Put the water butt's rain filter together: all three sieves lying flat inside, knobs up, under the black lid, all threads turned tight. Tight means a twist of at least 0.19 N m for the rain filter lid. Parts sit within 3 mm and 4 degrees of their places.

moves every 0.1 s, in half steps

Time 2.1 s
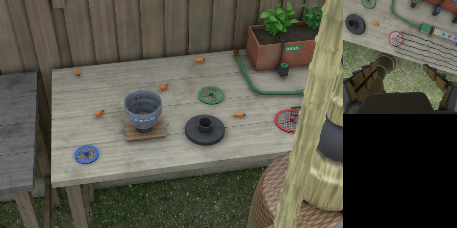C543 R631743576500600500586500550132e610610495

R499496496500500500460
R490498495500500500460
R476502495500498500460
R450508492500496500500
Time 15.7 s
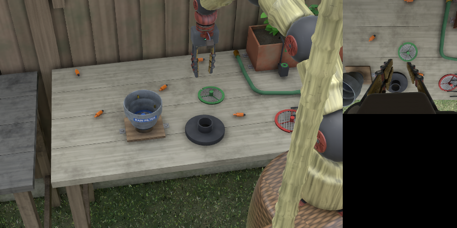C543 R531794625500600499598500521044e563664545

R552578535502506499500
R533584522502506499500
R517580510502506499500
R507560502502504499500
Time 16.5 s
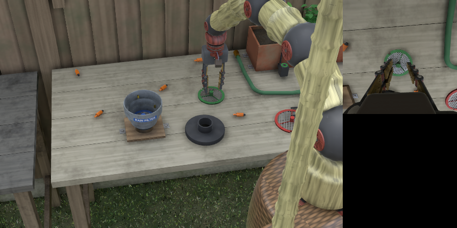C543 R539818632500600500599500514044e566683552

hold
hold
hold
R499496496
R497496497
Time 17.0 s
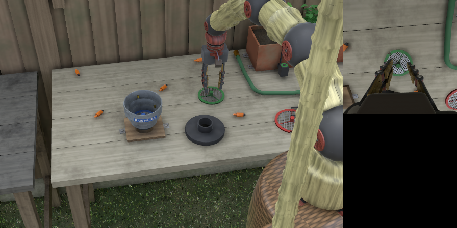C543 R539818632500600500599500514044e566683552

R497496497
hold
hold
hold
R498506492
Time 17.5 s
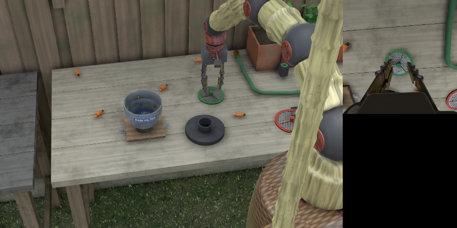C543 R539818632500600500599500514044e566684552

R497518488499500502460
R497526488499500502460
R498524494500500500460
R501514496
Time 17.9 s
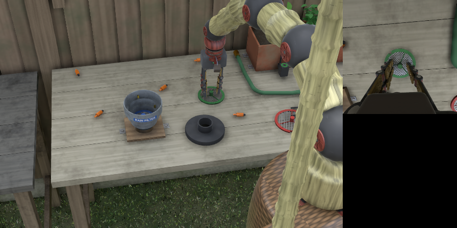C543 R538823630500600500599500514038e565687553

R501500498500500500462
hold
hold
hold
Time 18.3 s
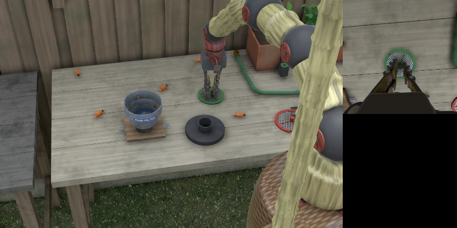C543 R538824630500600499599500514014e565688553

hold
hold
hold
R501482496
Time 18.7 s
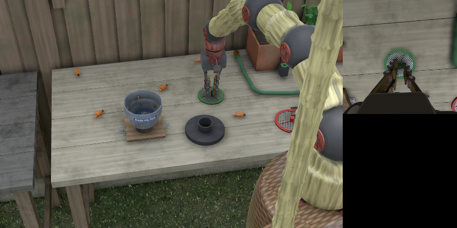C543 R538824630500600499599500514014e565688553

R498462494
R489432491500508500500
R480412483500518500500
R464404471500534500500
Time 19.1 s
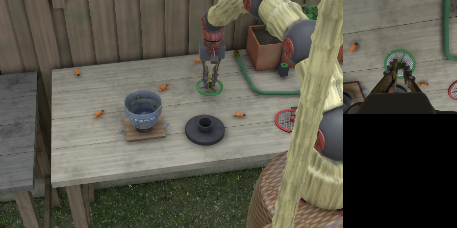C543 R535809628499600501600501505014e565677550

R447408459499550498500
R431420449498560499500
R418430440498564501500
R412444432498566501500
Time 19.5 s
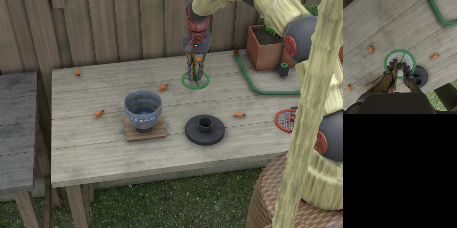C543 R522794618500600500594500466014e558662541

R407454429500568500500
R404466426500570500500
R401474423498572501500
R398480421498572501500
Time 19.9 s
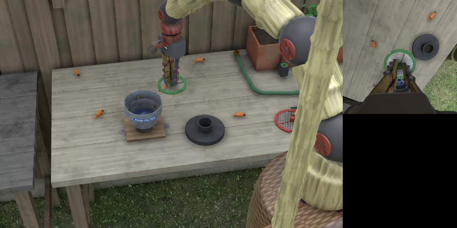C543 R497786600501600500558500419014e548655531

R399484423500572500500
R407488429500566500500
R420494438499558502500
R444496456499542502500
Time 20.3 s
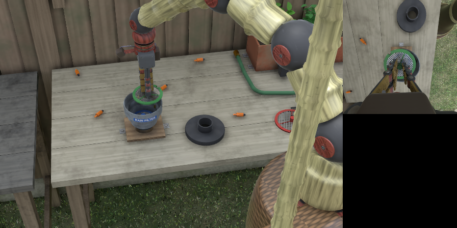C543 R477785585501600500516500401014e537654522

R467496474501526502500
R488494489
hold
R504496501498500501500
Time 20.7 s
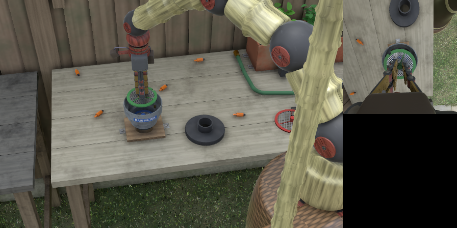C543 R474785583500600500508500400014e534655520

R504496499
hold
hold
hold
hold
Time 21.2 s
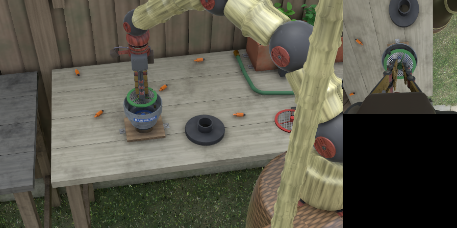C543 R474785583501600500508500400014e534655521

R506496500
hold
hold
hold
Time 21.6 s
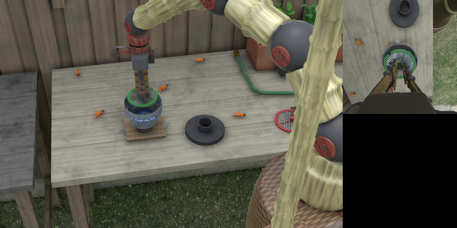C543 R474785583501600500508500400014e534655521

R504506499
R504520499
R504536499
R504544499
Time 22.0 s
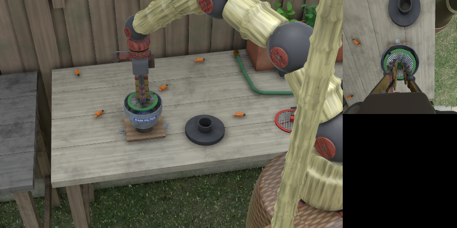C543 R474791583501600499508499400014e533658522

R505540496
R505532496502502501500
R504524499
R504522499
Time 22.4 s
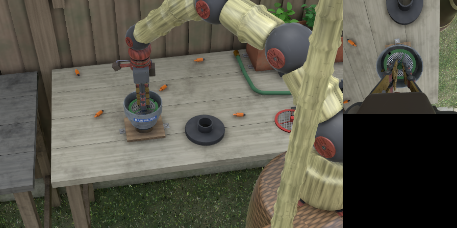C543 R475799583500600500507500400014e532663523

R504522499
R504524499
R502520499
R502514499
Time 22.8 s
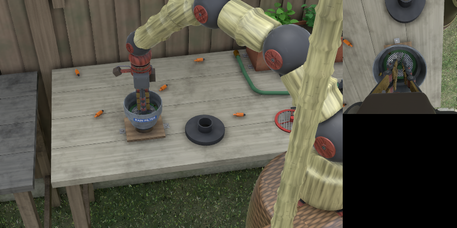C543 R475804583500600500507500400014e531667524

R504506499
hold
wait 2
R501498498500500500514
hold
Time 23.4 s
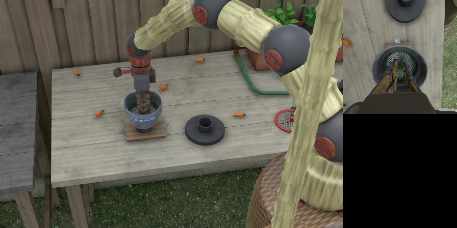C543 R475805583500600500507500400014e531667525

hold
R504498499
hold
hold
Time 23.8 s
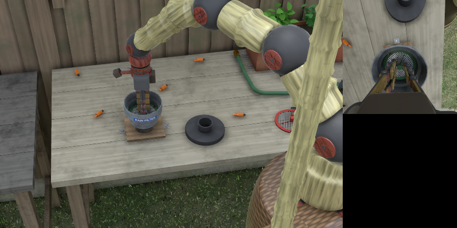C543 R475805583501600500507500400027e531668525

hold
hold
hold
hold
R502482499
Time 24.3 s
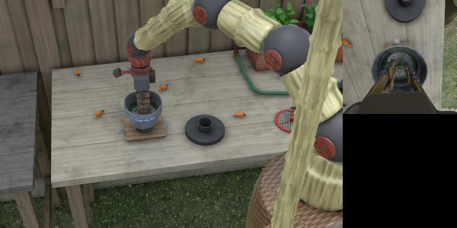C543 R475805583500600500507500400028e531667525

R504462499
R506432500
R518416499500498500500
R555420503500492500500
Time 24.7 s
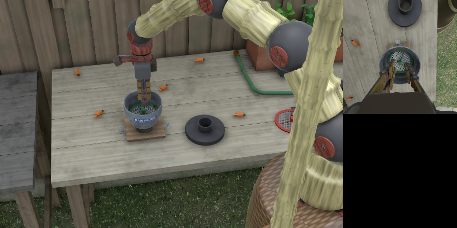C543 R476793583500600501508501400028e534658522

R595442506498486501516
R622468511498474501500
R634490511498460499500
R638498510499450498500
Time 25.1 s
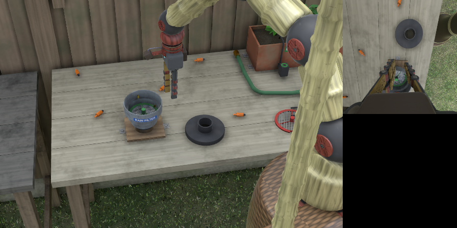C543 R500785585500600500527500404028e548646522

R636498509499442498500
R638496508499440498500
R638498508500440500500
R640498507500438500500
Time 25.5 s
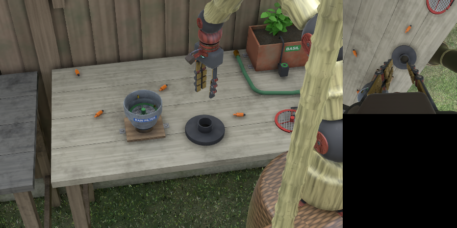C543 R534786588499600500570501429044e564639523

R640498509499438498500
R638498510499440498500
R634502511501440498500
R632506510501442498500
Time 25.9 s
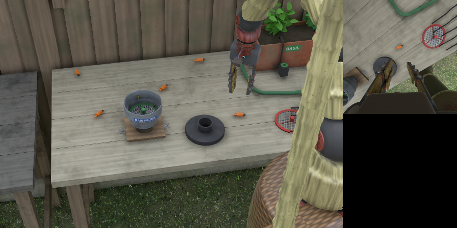C543 R564786590499600500595501468044e579636525

R628512509499444498500
R623518508499444498500
R619526507501444498500
R610534508501446498500
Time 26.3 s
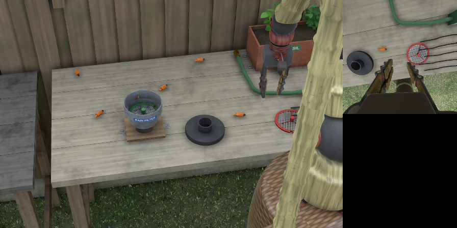C543 R590791592499600500600501509044e594638529

R602544508501450498500
R591558505501452498500
R576568503501452498500
R552578501501454498500
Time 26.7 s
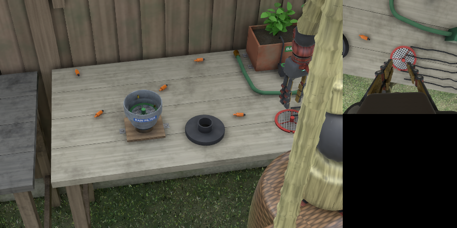C543 R608803594499600500591501541044e605647535

R534578501501460498500
R516562499501470498500
R504540499502480499500
R499516498
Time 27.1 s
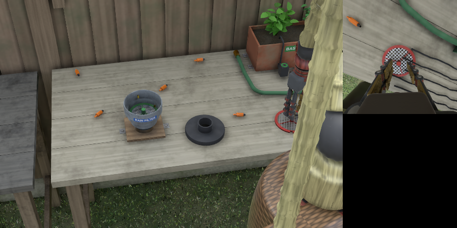C543 R613818594499600500579501561044e608657541

R499502496
R499496498
hold
hold
hold
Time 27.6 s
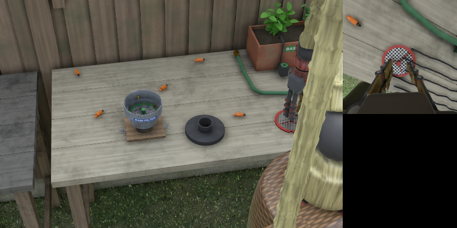C543 R613818594499600500579500561044e609658541

R497498497
R495498497
hold
hold
hold
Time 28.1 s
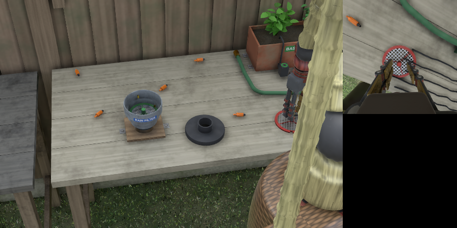C543 R612818594500600500579500561044e608658541

R498508494
R496520493500500500460
R496526493499500498460
R499522496501500498460
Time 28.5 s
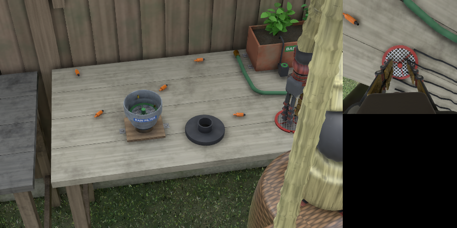C543 R612822594500600500579500561044e608661543

R499512498
R499500498500500500460
R499494498500500500465
hold
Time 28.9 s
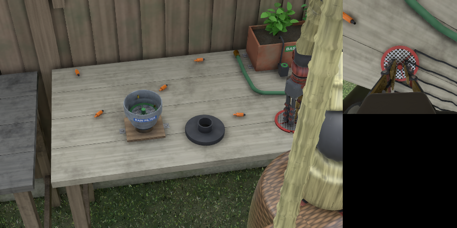C543 R612824594500600500579500561018e608663543

hold
hold
hold
hold
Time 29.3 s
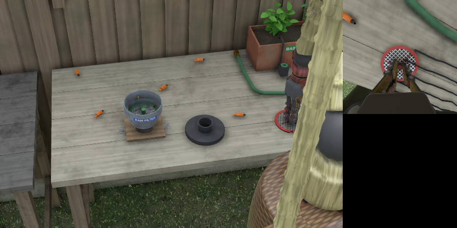C543 R612824594501600500579500561014e608663543

R499482498
R497464497
R489436497500504500500
R476414495500510500500
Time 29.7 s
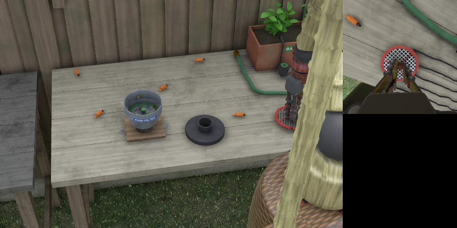C543 R611817594500600500580499560014e607657541

R455404494500522500500
R435408492498532501500
R416418491498546501500
R402430493498558501500
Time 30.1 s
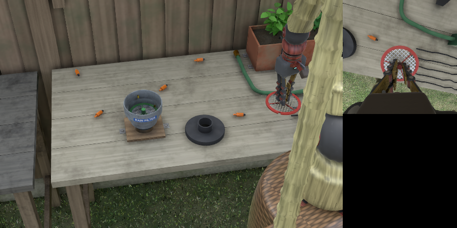C543 R598798592501600501592499540014e598642532

R391444492500564500500
R385456490501566502500
R380466487499568502500
R375472486499570502500
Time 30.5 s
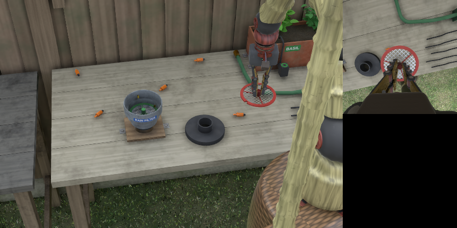C543 R573788591501600500600499491014e585637527

R371478487501572502500
R368484488501572502500
R365490487501572502500
R365494487501574502500
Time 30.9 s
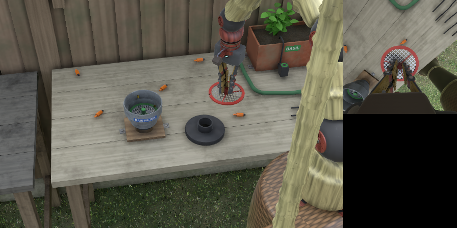C543 R544785588501600500581499441014e570637524

R363496488501574502500
R364496490501574502500
R366498489501576502500
R366498489501576502500
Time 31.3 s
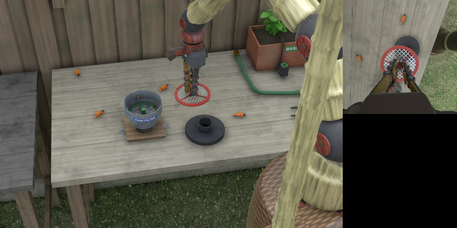C543 R514785586501600500536499407014e555642522

R365498487501574502500
R368498488502572501500
R380498489502566501500
R400496492501558502500
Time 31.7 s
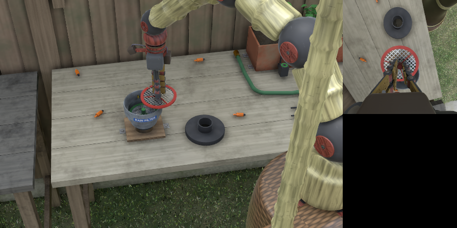C543 R485785584502600500483500401014e539651521

R432496495501542504500
R462496497501524504500
R485496498501510502500
hold
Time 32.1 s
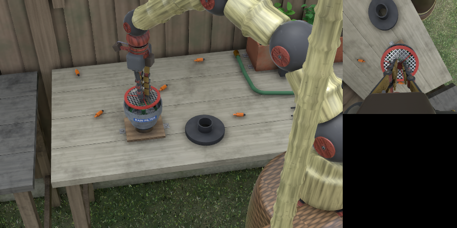C543 R474785583501600500462500407014e534655520

hold
hold
hold
R504496499
R506496498
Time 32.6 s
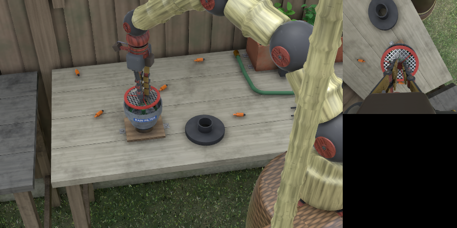C543 R474785583501600500462500407014e534655520

hold
R506496500
hold
R504496499
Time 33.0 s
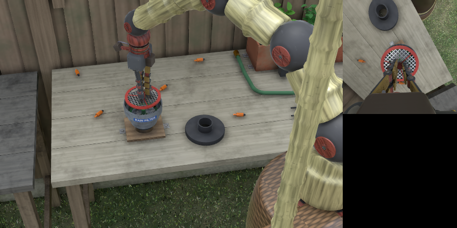C543 R475785583501600500462500407014e534655521

R501502498
R501512498500502500500
R502520499
R502522499
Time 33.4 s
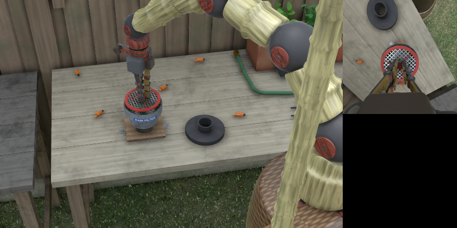C543 R474789583501600500462500408014e534657521

R504524499501500502500
R504522499
R506520498
R504520499
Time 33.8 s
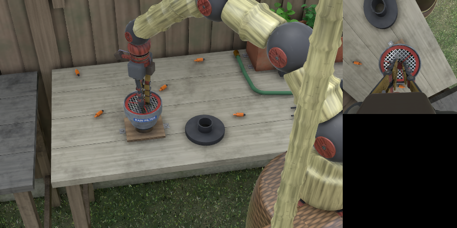C543 R474794583500600500462500408014e533660522

R504522499
R502518499
R502510499
hold
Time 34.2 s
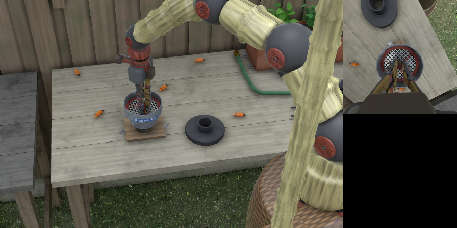C543 R474798583500600500462500408014e532663523

hold
hold
hold
R504498499500500500514
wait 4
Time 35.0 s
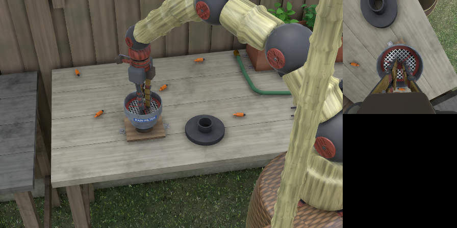C543 R474799583500600500462500408017e532663523

hold
hold
hold
hold
hold
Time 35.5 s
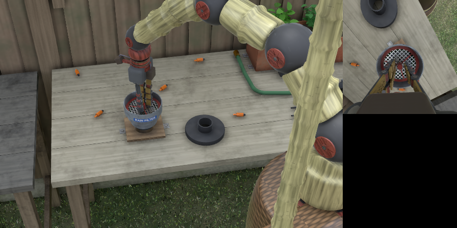C543 R474799583500600500462500408028e532663523

R502484499
R506468498
R520444498500492500500
R543432496500482500500
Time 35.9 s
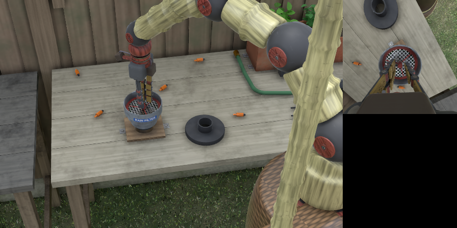C543 R476793583501600500464500407028e534658522

R565446496498456501500
R582474495498430501540
R582492497500418500540
R574496497500414500540
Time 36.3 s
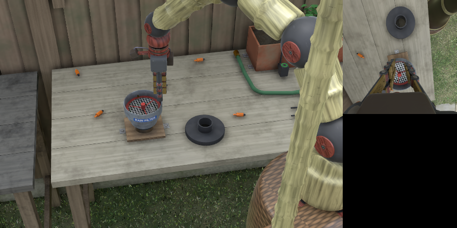C543 R492786582499600501509501400028e543648520

R574498495499414498540
R574498495499414498540
R573500493499414498540
R572504496500414500538
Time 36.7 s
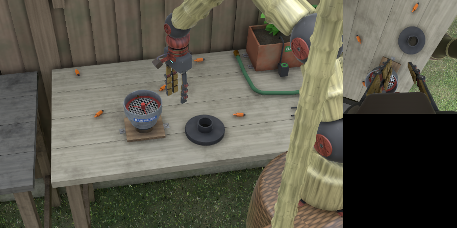C543 R507786582500600500568500426055e551643520

R572512496498414501500
R570520496499414498500
R563530496499414498500
R555540495500414500500
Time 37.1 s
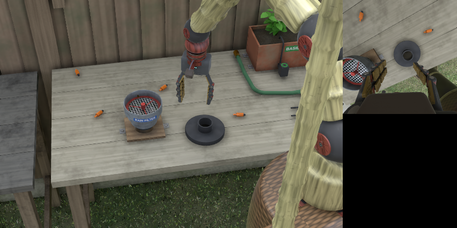C543 R522791581500600500599500483084e557642522

R547550497500414500500
R538556495500412500500
R526562497500414500500
R516562499502418499500
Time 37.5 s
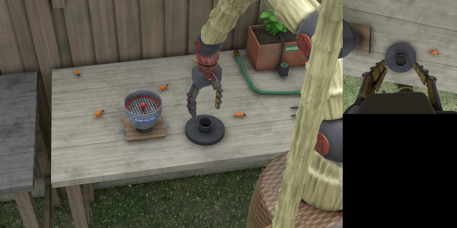C543 R529804581500600499588500547084e559649528

R510548499502436499500
R506530498500458500500
R503512497501480502500
R503502497501494502500
